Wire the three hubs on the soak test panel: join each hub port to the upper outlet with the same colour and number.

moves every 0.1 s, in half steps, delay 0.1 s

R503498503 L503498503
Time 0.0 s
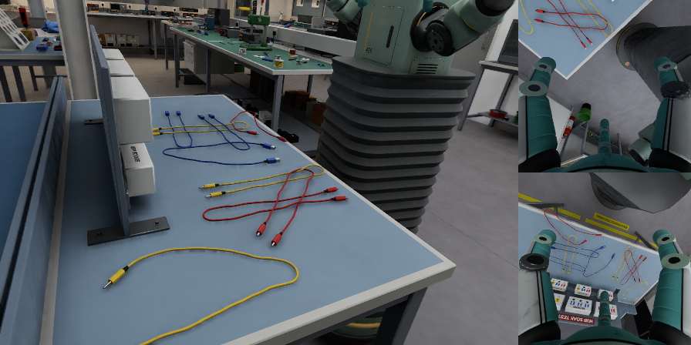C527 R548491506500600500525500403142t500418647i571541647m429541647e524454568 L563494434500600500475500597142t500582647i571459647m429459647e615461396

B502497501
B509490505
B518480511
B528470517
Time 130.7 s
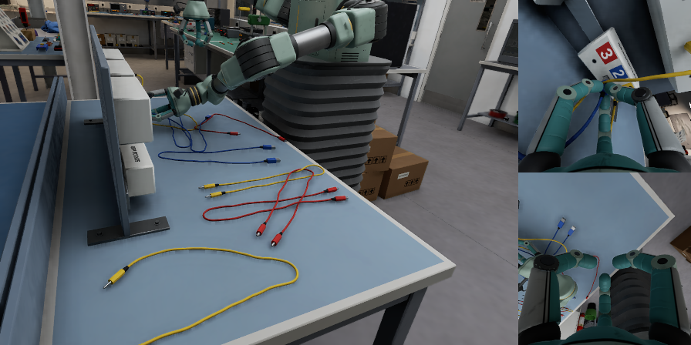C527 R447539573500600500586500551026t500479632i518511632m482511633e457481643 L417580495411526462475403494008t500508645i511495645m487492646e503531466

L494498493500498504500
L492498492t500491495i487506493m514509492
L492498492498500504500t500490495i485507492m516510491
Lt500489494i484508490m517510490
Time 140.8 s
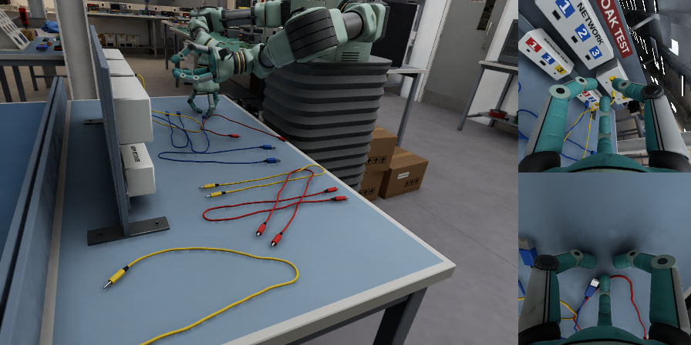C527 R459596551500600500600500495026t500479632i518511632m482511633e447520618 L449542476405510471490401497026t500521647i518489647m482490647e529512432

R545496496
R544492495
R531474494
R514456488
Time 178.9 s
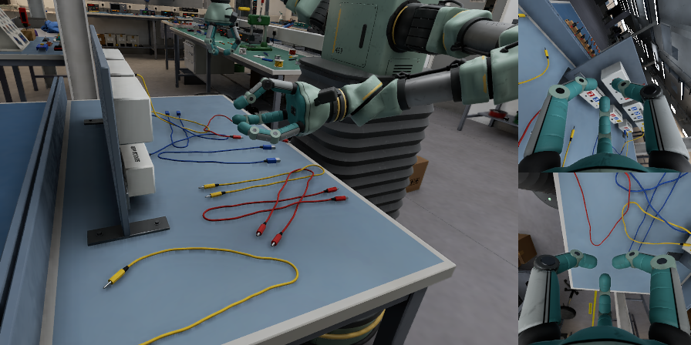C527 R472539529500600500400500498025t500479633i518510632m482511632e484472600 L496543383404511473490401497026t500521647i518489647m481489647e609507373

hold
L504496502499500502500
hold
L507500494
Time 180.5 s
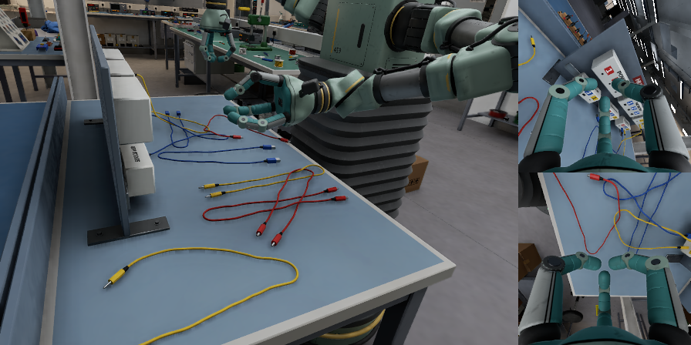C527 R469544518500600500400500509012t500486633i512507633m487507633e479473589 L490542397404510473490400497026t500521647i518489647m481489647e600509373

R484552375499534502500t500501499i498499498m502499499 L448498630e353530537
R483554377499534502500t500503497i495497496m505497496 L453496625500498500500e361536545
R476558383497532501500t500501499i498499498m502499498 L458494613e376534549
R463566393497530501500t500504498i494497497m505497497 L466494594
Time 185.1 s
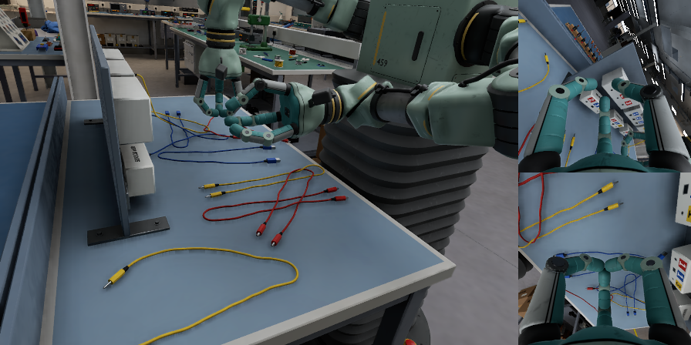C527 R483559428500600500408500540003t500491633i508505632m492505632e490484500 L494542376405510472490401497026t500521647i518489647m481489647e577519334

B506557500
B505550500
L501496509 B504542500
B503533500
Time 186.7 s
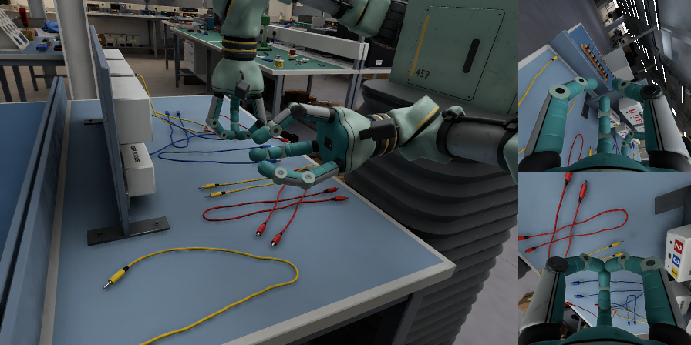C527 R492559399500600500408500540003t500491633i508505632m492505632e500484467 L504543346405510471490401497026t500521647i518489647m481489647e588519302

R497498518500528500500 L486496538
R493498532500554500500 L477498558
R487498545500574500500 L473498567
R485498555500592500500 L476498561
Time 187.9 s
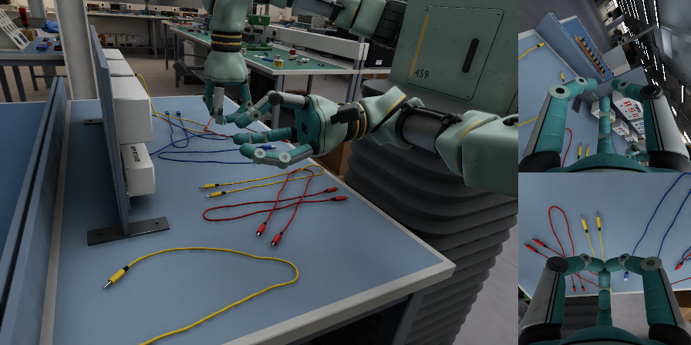C527 R485559422500600500527500596003t500491633i508505632m492505632e499487489 L498543360405510471490401497026t500521647i518489647m481489647e576525311

R486498557500602500500
R486498557502604501500
R484498556500604500500
R484498556500604500500
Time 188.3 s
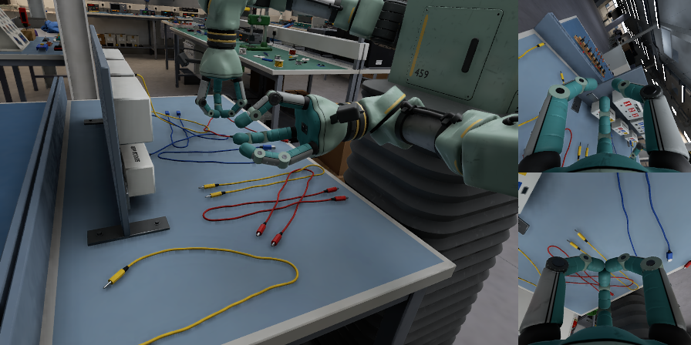C527 R482559432500600500578500562003t500491633i508505632m492505632e500490498 L498542360405510471490401497026t500521647i518489647m481489647e576525311

R484498556500602500500
R484496556500602500500
R484498556500602500500
R484498556500602500500
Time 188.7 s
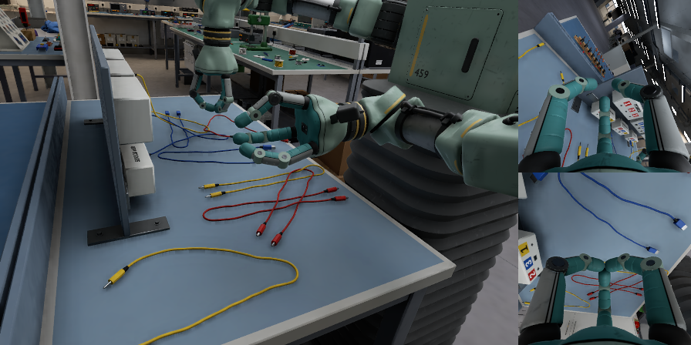C527 R478559442500600499600500505003t500491633i508505632m492505632e502492507 L498542360405510471490401497026t500521647i518489647m481489647e576525311

R484498556500602500500
R484496556500602500500
R485496555500604500500
R485498555500604500500
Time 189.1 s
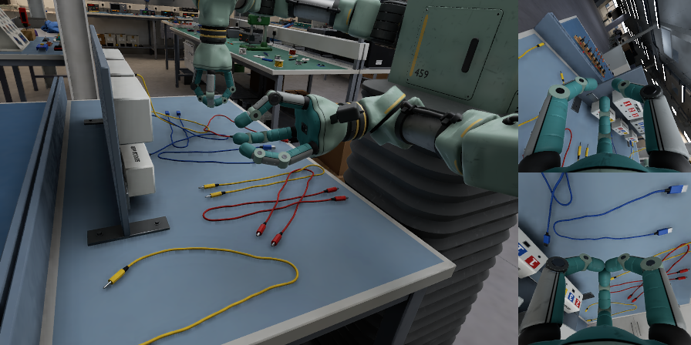C527 R475559452500600499584500445003t500491633i508505632m492505632e505495515 L498542360405510471490401497026t500521647i518489647m481489647e576525311

R485498555501604498500
R483498556500602500500
R484496556500602500500e513504525
R484496556502602501500e516506529
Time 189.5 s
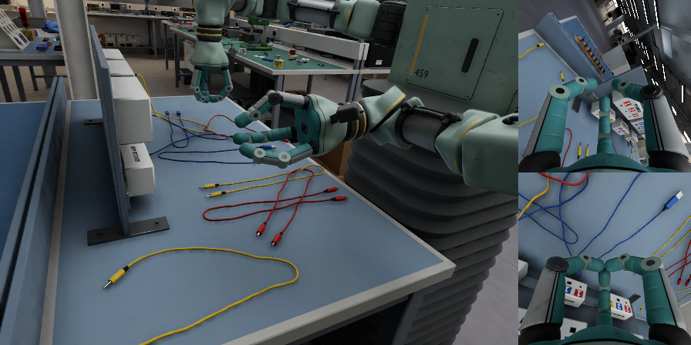C527 R472559462500600499535499406003t500491633i508505632m492505632e508498522 L498542360405510471490401497026t500521647i518489647m481489647e576525311

R485496555500602500500e515506526
R484498552500602500500
R483500549500604500500
R480504541500604500500
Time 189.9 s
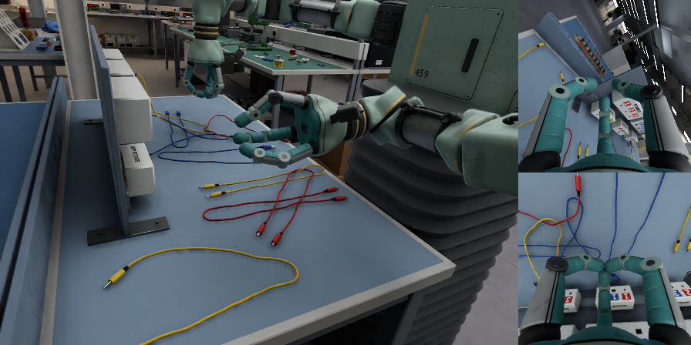C527 R469559472500600499474499404003t500491633i508505632m492505632e511499528 L498542360405510471490401497026t500521647i518489647m481489647e576525311

R476508535500600500500
R460522526500582500500
R443538517500560500500
R422558495500532500500
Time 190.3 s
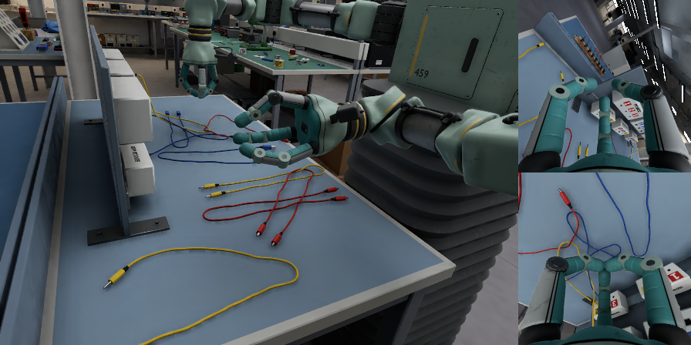C527 R463562478500600499426500433003t500491633i508505632m492505632e512502530 L498542360405510471490401497026t500521647i518489647m481489647e576525311

R413572475502514501500
R412576462
R418572458
R433560464
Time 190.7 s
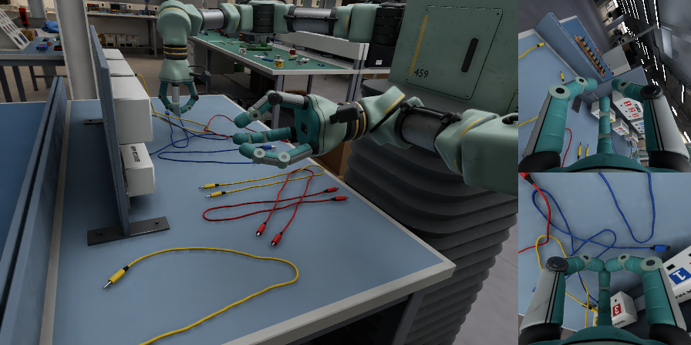C527 R447575474501600500419501441003t500491633i508505632m492505632e506508517 L497543360405510471490401497026t500521647i518489647m481489647e576525311

R447546471499498502500
R465530481
R480516487
R492506494
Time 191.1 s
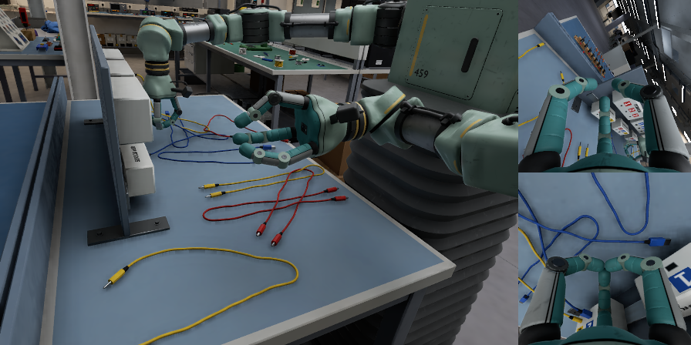C527 R438583469501600500419500441003t500491633i508505632m492505632e500514503 L498543360405510471490401497026t500521647i518489647m481489647e576525311

hold
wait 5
R503496497 L503498497
R504496495 L504498495
hold
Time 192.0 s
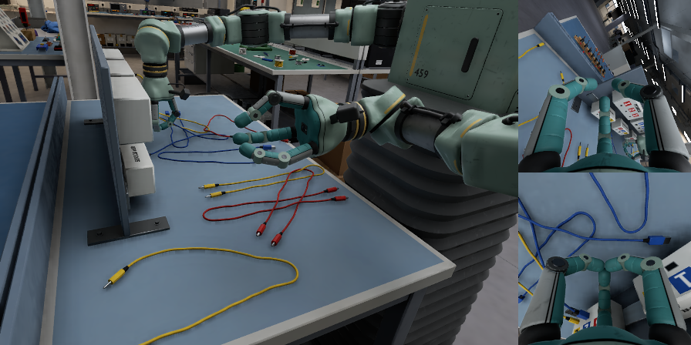C527 R437584469500600500420500441003t500491633i508505632m492505632e500515500 L498543360405510471490401497026t500521647i518489647m481489647e576525311

hold
hold
Rt500496500i503502500m497502500
Rt500491500i508504500m493505500
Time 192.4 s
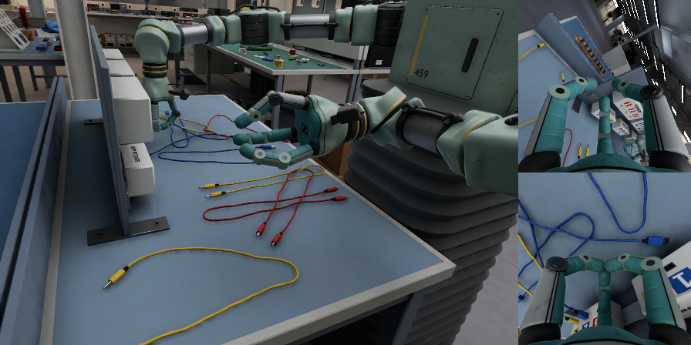C527 R437584469500600500420500441003t500490633i508505632m491505632e500515500 L498543359405510471490401497026t500521647i518489647m481489647e576525311

Ri507504500
hold
hold
hold
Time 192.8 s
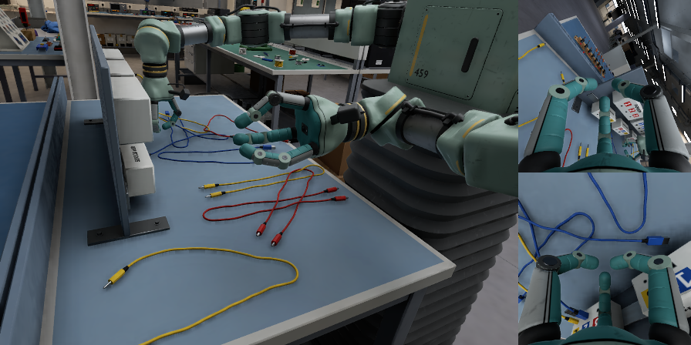C527 R437584469500600500420500441020t500482633i516509632m485509632e500515500 L498543359405510471490401497026t500521647i518489647m481489647e576525311

Rm499500500
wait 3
R505496498
R509502495
R513510490
R522528483
R527544477
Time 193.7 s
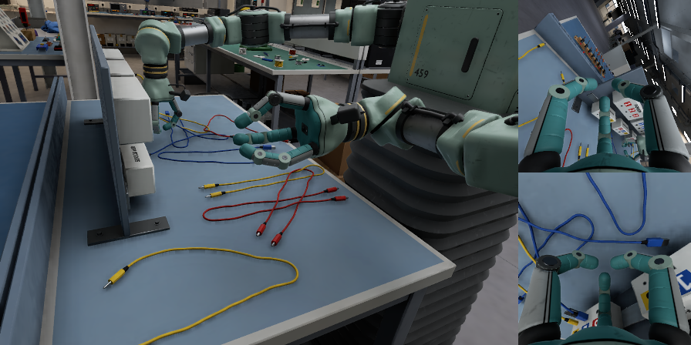C527 R437585468500600500420500440021t500481633i516509632m484509632e500515500 L498543359405510471490401497026t500521647i518489647m481489647e576525311

R527548479
R520540485
R510528491
R506520496
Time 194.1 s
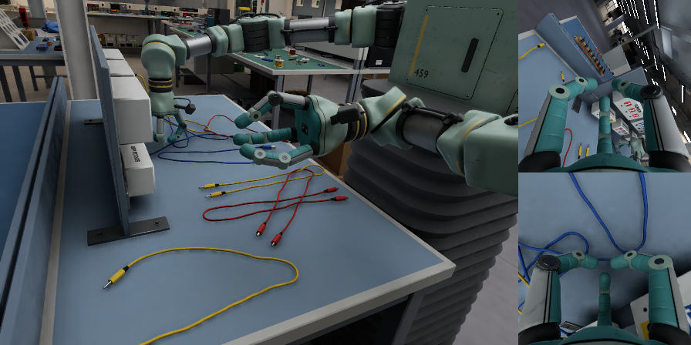C527 R441593465500600500420500440021t500481633i516509632m484509632e501520501 L498543359405510471490401497026t500521647i518489647m481489647e576525311

R503512499
R503506499
hold
R504498500
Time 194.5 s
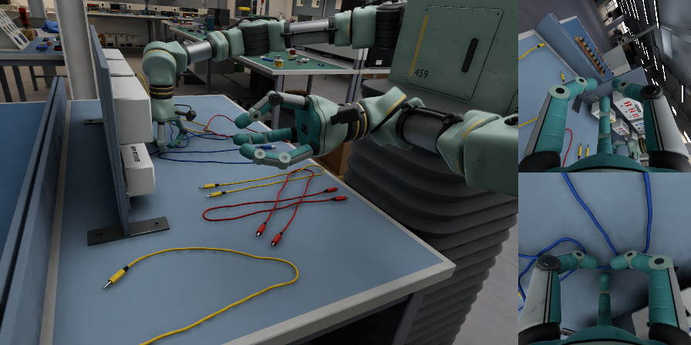C527 R441596464500600500420500441021t500481633i516509632m484509632e501522500 L498543359405510471490401497026t500521647i518489647m481489647e576525311

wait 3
Rt500505500i496498500m504498500
hold
Rt500505500i496498500m504498500
Rt500504500i496498500m504497500
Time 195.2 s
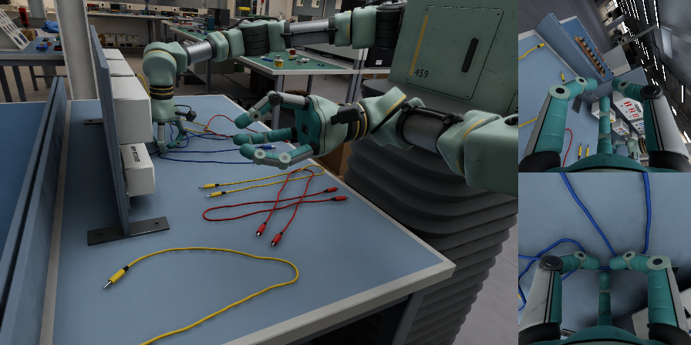C527 R441596464500600500420500441015t500485633i513508632m486508633e501522500 L498543359405510471490401497026t500521647i518489647m481489647e576525311

Rt500504500i496498500m504497500
Rt500504500i496497500m504497500
Rt500505500i496497500m504498500
Rt500505500i496497501m505498500
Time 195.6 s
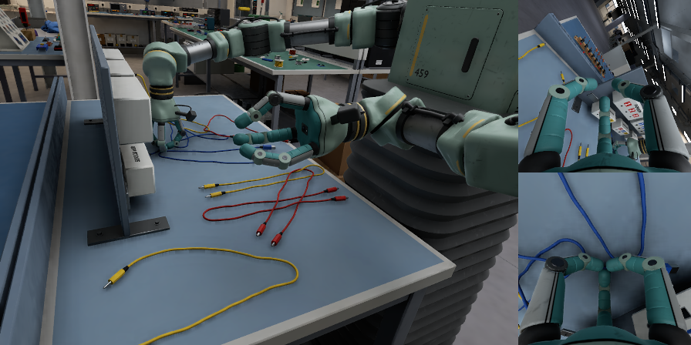C527 R441596464500600500420500441005t500490633i509506632m491505633e501522500 L498543359405510471490401497026t500521647i518489647m481489647e576525311

Rt500506499i496497500m505497499
Rt500504499i495497500m506496499
Rt500505496i495497496m506496495
Rt500508494i491495492m510493492
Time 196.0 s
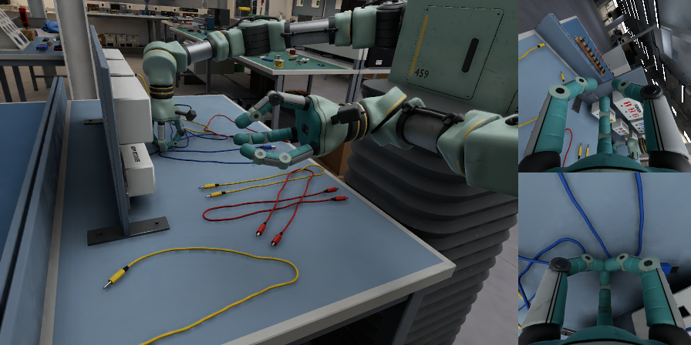C527 R441596464500600500420500441001t500492635i507504635m492505635e501522500 L498543359405510471490401497026t500521647i518489647m481489647e576525311

Rt500512491i487493488m514491487
Rm514491488
Rt500511492
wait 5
R503490499500504500500
R503480499500508500500
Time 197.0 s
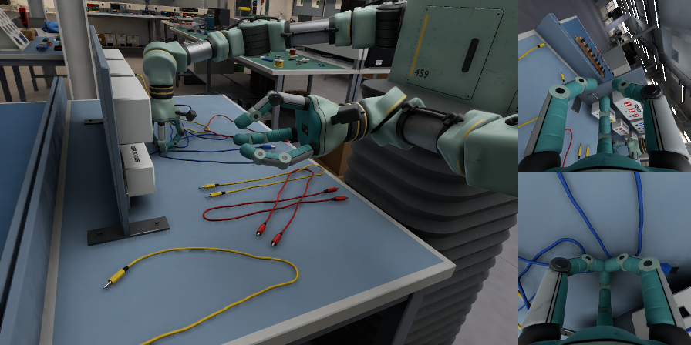C527 R441596464500600500420500441000t500493634i507504634m492505634e501522500 L498543359405510471490401497026t500521647i518489647m481489647e576525311

R503462499500514500500
R507446503500520500500
R521442511500526500500
R537448520500532500500
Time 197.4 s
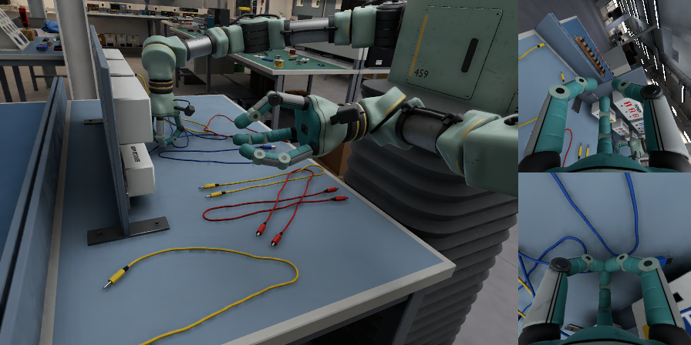C527 R441592464500600500416500446000t500493634i507504634m492505634e501519501 L498543359405510471490401497026t500521647i518489647m481489647e576525311

R548466525500530500500
R551482524500524500500e523518553
R551494524500520500500e523550543
R551500524500520500500e530580537
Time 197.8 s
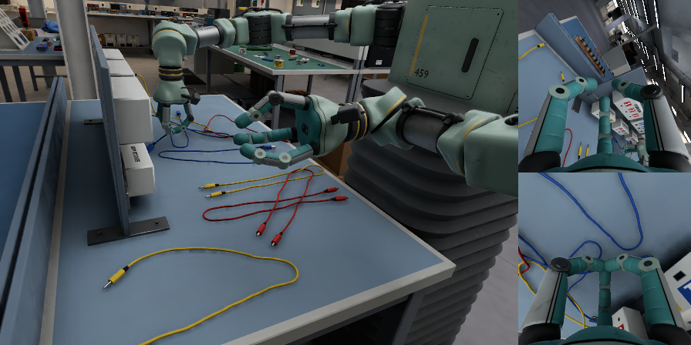C527 R448585468500600500407500462000t500493634i507504634m492505634e504516511 L498543359405510471490401497026t500521647i518489647m481489647e576525311

R556498526500524500500e537590536
R564498528500526500500e543592532 Le494488499
R575496528500530500500e548592529
R573494527500528500500e546578524
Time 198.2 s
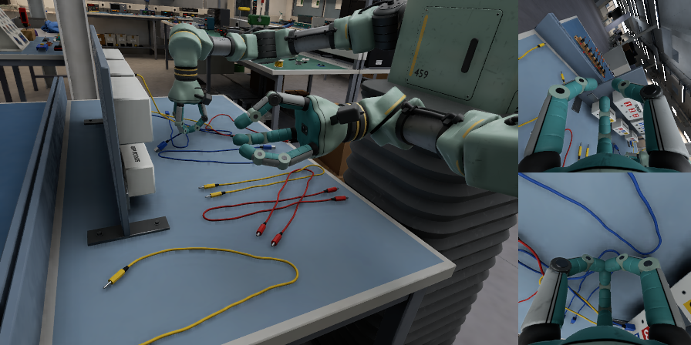C527 R457585473500600500403500475000t500493634i507504634m493505634e511531520 L498543359405510471490401497026t500521647i518489647m481489647e576525311

R553494518500520500500e529550513
hold
hold
R502496496501500498500
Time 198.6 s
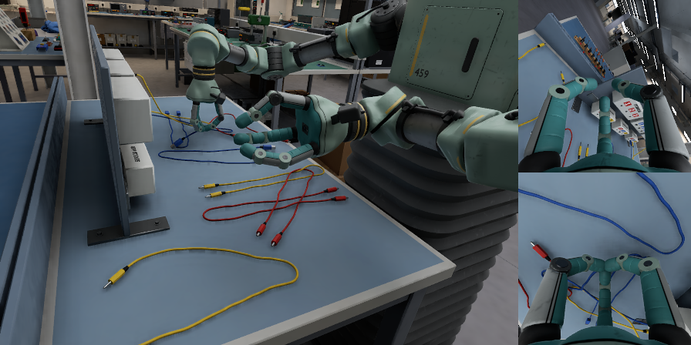C527 R467585477500600500401500488000t500493634i507504634m493505634e517541524 L498543359405510471490401497026t500521647i518489647m481489647e576524311

hold
hold
R506498501
R517498505500492500500
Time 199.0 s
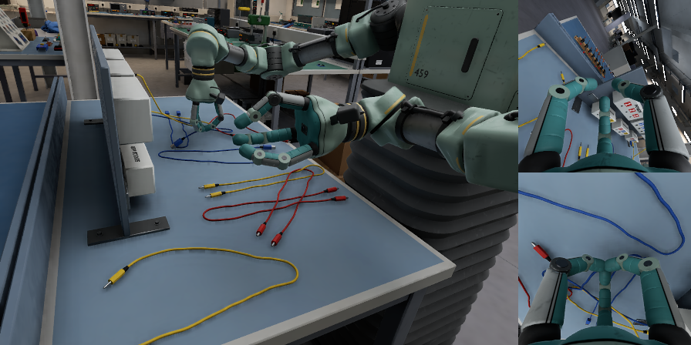C527 R467585476501600500401501488000t500493634i507504634m493505634e517541523 L498543359405510471490401497026t500521647i518489647m481489647e576524311

R532500507500484500500
R555500513499470502500
R574504516499460502500
R583508519500456500500
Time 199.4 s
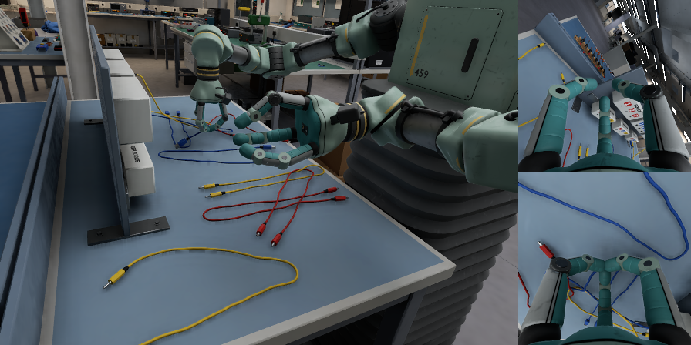C527 R471585477500600500402500480000t500493634i507504634m493505634e519541527 L498543359405510471490401497026t500521647i518489647m481489647e576524311

R579516519500458500500
R558524512500472500500
R536534507
R519534502
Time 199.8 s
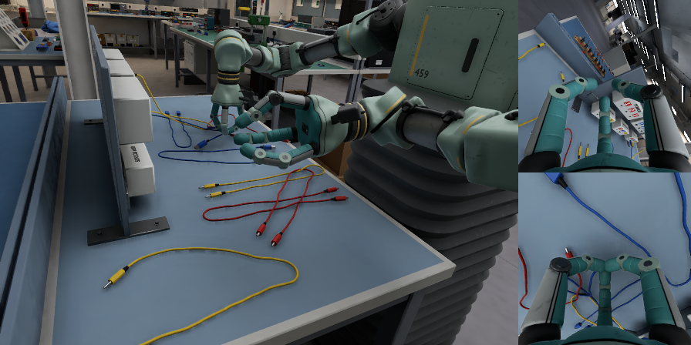C527 R484588481500600500410500456000t500493634i507504634m493505634e527541536 L498543359405510471490401497026t500521647i518489647m481489647e576524311

R513532501
R508522501
R506512501
R504504500
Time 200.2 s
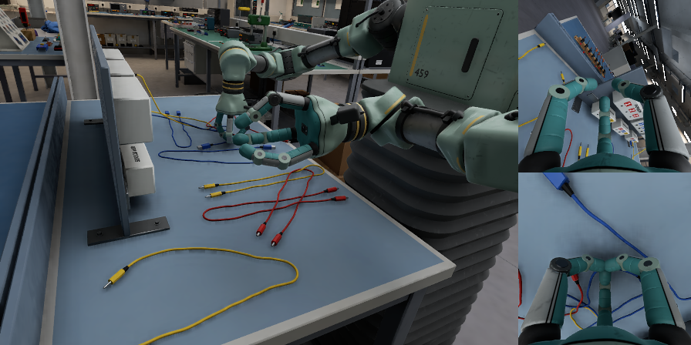C527 R487594481500600500411500455000t500493634i507504634m493505634e529544537 L498543359405510471490401497026t500521647i518489647m481489647e576524311

hold
hold
hold
Rt500509493i489494491m512493490
Rt500500496i498499495m503498494
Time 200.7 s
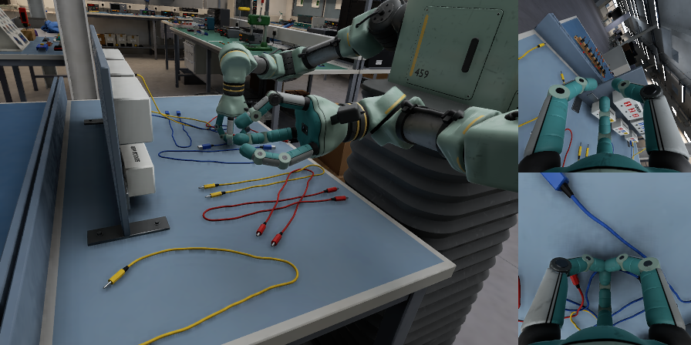C527 R487595481500600500411500455000t500493634i507504634m493505634e530545537 L498543359405510471490401497026t500521647i518489647m481489647e576524311

Rt500490498i508504498m493503497
Rt500486500i511507500m490505499
Rt500486501i512507501m489506501
Rt500494500i507504501m493504501
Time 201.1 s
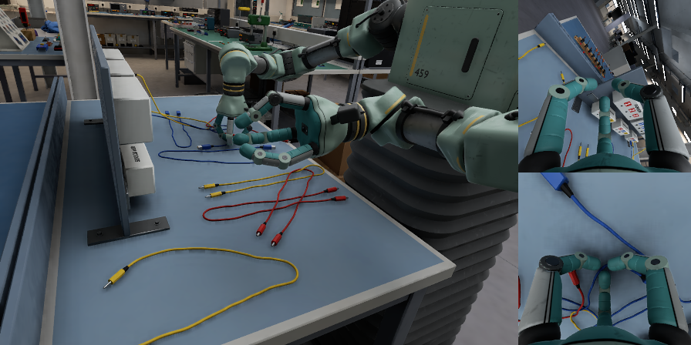C527 R487595481500600500411500455017t500482633i514508632m486508632e530545537 L498543359405510471490401497026t500521647i518489647m481489647e576524311

Ri502501500m497501500
hold
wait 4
R502492501
R502484501
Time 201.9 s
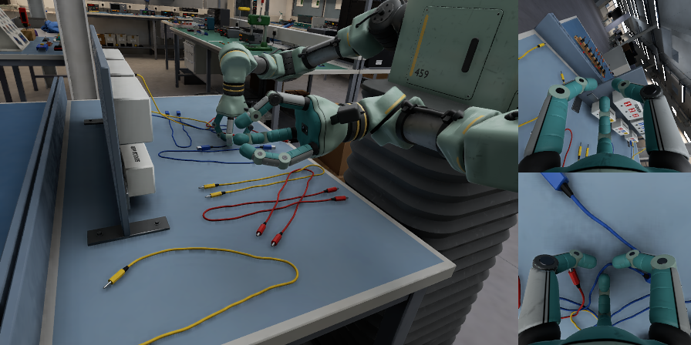C527 R487595481500600500411500455026t500479632i518510632m481510632e530545537 L498543359405510471490401497026t500521647i518489647m481489647e576524311

R502468501
R503450499
R503436499
R503430497
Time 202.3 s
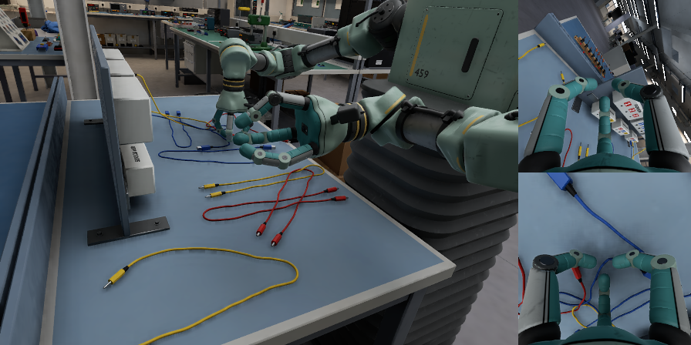C527 R487591482500600500411500455026t500479632i518510632m481510632e529542537 L498543359405510471490401497026t500521647i518489647m481489647e576524311

R502430501
R499430506
R496434515
R492444525
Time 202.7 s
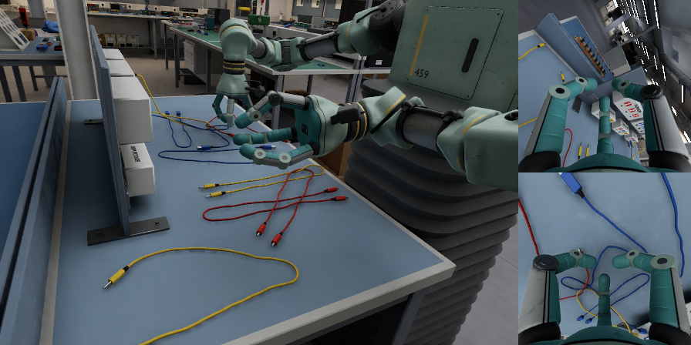C527 R486579482500600500411500455026t500479632i518510632m481510632e526536538 L498543359405510471490401497026t500521647i518489647m481489647e576524311

R488458528
R492470523
R496480514
R500490504
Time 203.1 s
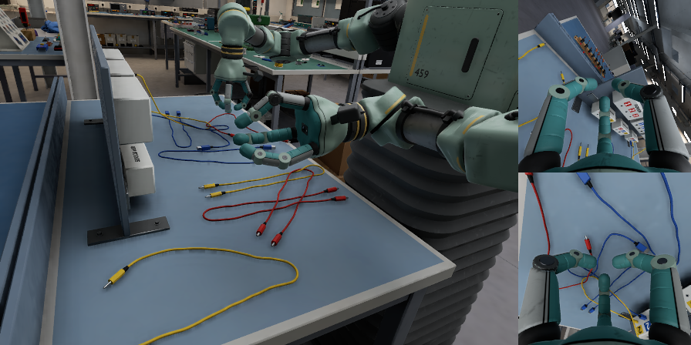C527 R484571486500600500411500455026t500479632i518510632m481510632e526530541 L498543359405510471490401497026t500521647i518489647m481489647e576524311

hold
hold
hold
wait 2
Re496486500
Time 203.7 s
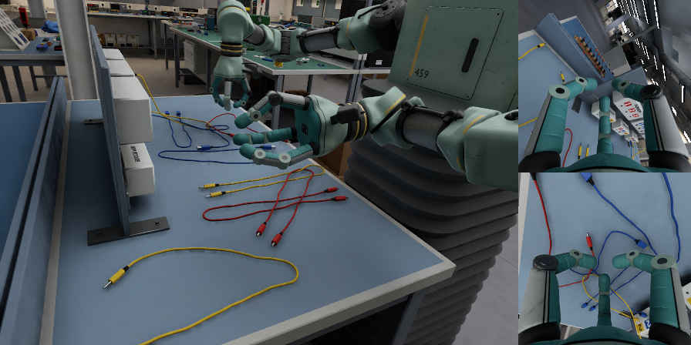C527 R484570487500600500411500455026t500479632i518510632m481510632e526529541 L498543359405510471490401497026t500521647i518489647m481489647e576524311

Re496474505
Re495464507
Re497468507
Re496468505
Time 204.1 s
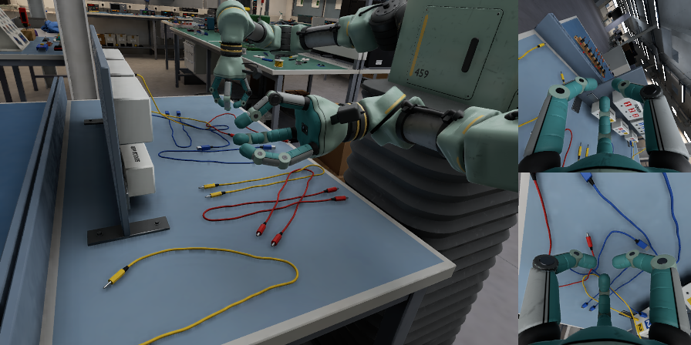C527 R484570487500600500411500455026t500479632i518510632m481510632e525526542 L498543359405510471490401497026t500521647i518489647m481489647e576524311

hold
hold
hold
hold
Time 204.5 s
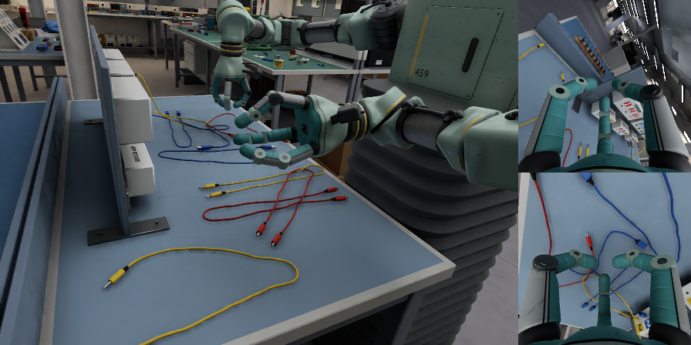C527 R484570487500600500411500455026t500479632i518510632m481510632e525521543 L498543359405510471490401497026t500521647i518489647m481489647e576524311

R503482499
R503466499
R503448499
R503442499
R503448499
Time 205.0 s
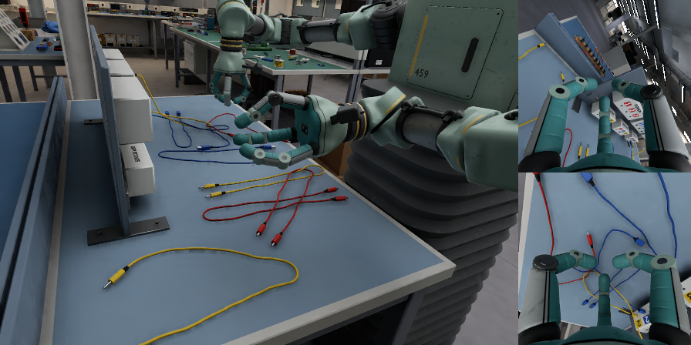C527 R484566487500600500411500455026t500479632i518510632m481510632e525520543 L498543359405510471490401497026t500521647i518489647m481489647e576524311

R503462499
hold
R504490500
hold
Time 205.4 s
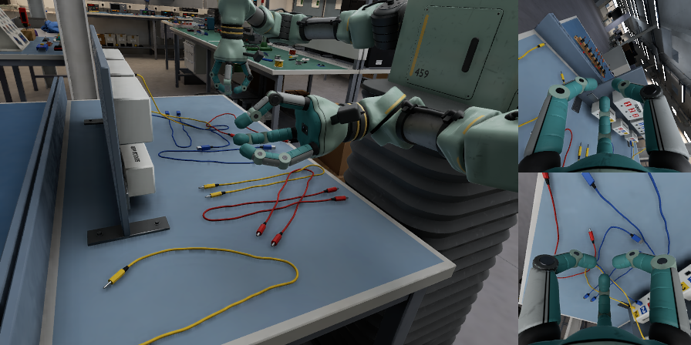C527 R484559487500600500411500455026t500479632i518510632m481510632e524517543 L498543359405510471490401497026t500521647i518489647m481489647e576524311

R503496499
hold
R503498499
B499496500
B498488500
